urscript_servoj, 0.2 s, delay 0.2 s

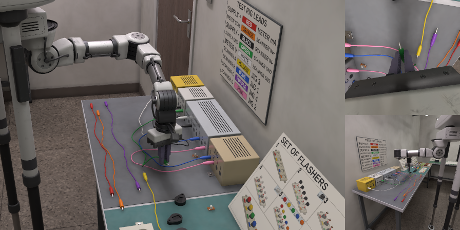R joints 0 88 99 111 -84 -81 -21, 501 -384 79, 0 -1 -100, -100 0 0, 10. Torso joints 676. Base. Camera -253 -1430 946, 53 71 -47, 82 -58 5
servoj([0.0068, 1.5353, 1.7327, 1.9307, -1.4745, -1.4209, -0.3728])
rq_move(232)
set_torso([0.676])
set_base([0.000, 0.000, 0.0000])

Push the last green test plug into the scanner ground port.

servoj([-0.1694, 1.5613, 1.7392, 1.9637, -1.4902, -1.4078, -0.5338])
rq_move(255)
set_torso([0.673])
set_base([0.000, 0.000, -0.0003])
